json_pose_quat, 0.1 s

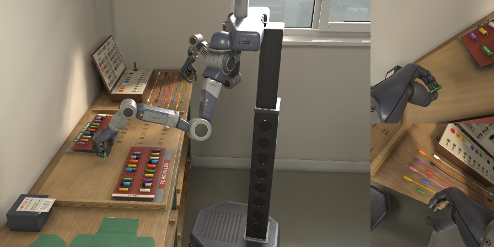R 343 -378 135, -43 0 -90, 90 0 -43, 20, tips 15 30 124, 24 64 125, 6 64 125, -10 40 66, -21 39 59. L 519 483 101, 1 0 -100, -93 -36 -1, 8, tips 14 -35 124, 23 -58 125, 6 -58 125, -10 -42 59, -22 -40 53. Base. Camera -183 1812 965, 23 -87 -44, -97 -25 -1
{"right": {"position": [0.343, -0.378, 0.135], "rotation": [0.155, -0.689, -0.691, 0.154], "gripper": 0.020, "thumb": [0.015, 0.030, 0.124], "index": [0.024, 0.064, 0.125], "middle": [0.006, 0.064, 0.125], "ring": [-0.010, 0.040, 0.066], "little": [-0.021, 0.039, 0.059]}, "left": {"position": [0.519, 0.483, 0.101], "rotation": [0.002, -0.824, 0.567, -0.003], "gripper": 0.008, "thumb": [0.014, -0.035, 0.124], "index": [0.023, -0.058, 0.125], "middle": [0.006, -0.058, 0.125], "ring": [-0.010, -0.042, 0.059], "little": [-0.022, -0.040, 0.053]}, "base": [0.000, 0.000, 0.000]}

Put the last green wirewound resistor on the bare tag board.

{"right": {"position": [0.344, -0.378, 0.135], "thumb": [0.015, 0.029, 0.124], "index": [0.024, 0.065, 0.125], "middle": [0.006, 0.065, 0.126]}, "left": {"position": [0.510, 0.468, 0.100], "rotation": [-0.001, -0.774, 0.634, 0.000], "gripper": 0.000, "thumb": [0.014, -0.040, 0.122], "index": [0.023, -0.056, 0.124], "middle": [0.006, -0.056, 0.124], "little": [-0.021, -0.040, 0.053]}}
